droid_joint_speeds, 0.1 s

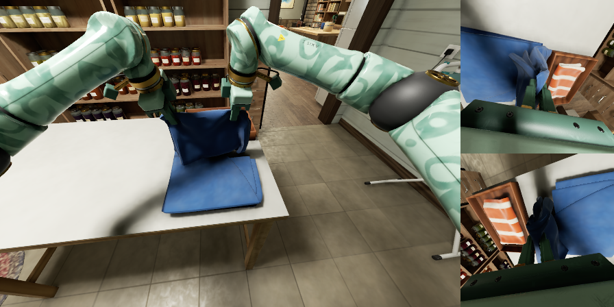R joints 113 18 -81 78 -132 108 114, 633 -61 199, 32 10 -94, -95 -1 -32, 11. L joints 103 28 -67 86 115 -116 3, 628 121 199, 33 -15 -93, 95 1 33, 8. Torso joints 218. Base. Head -6 43. Camera 203 -8 436, 73 -7 -68, -10 -100 0

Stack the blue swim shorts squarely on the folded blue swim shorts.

[-0.05, 0.15, 0.02, 0.41, -0.05, 0.04, 0.24, 0.94, 0.00, 0.12, -0.07, 0.31, 0.09, -0.02, 0.22, 0.94, 0.000, 0.000, 0.000, 0.00, 0.00, 0.00]
